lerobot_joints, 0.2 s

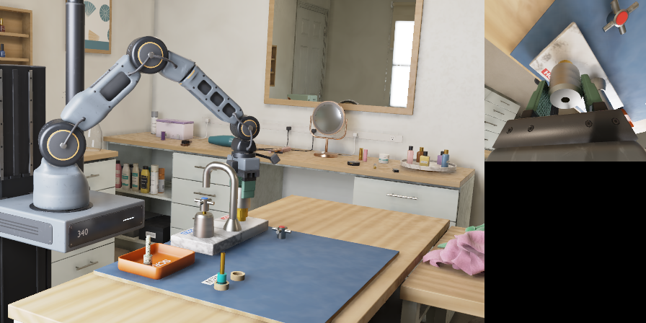R joints -49 36 93 -1 50 168, 386 378 126, 1 0 -100, 88 -47 1, 51. Torso joints 524. Base. Camera 1169 -1075 470, -47 87 -15, 87 48 5
{"j1.pos": -49.4, "j2.pos": 36.2, "j3.pos": 93.1, "j4.pos": -0.5, "j5.pos": 50.4, "j6.pos": 168.1, "grip.pos": 54, "t1.pos": 523.6, "forward.pos": 0.0, "left.pos": 0.0, "turn_left.pos": 0.0}

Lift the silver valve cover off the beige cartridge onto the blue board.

{"j1.pos": -49.3, "j2.pos": 32.1, "j3.pos": 91.3, "j4.pos": -0.5, "j5.pos": 56.4, "j6.pos": 167.9, "grip.pos": 44, "t1.pos": 523.6, "forward.pos": -0.1, "left.pos": 0.0, "turn_left.pos": 0.0}
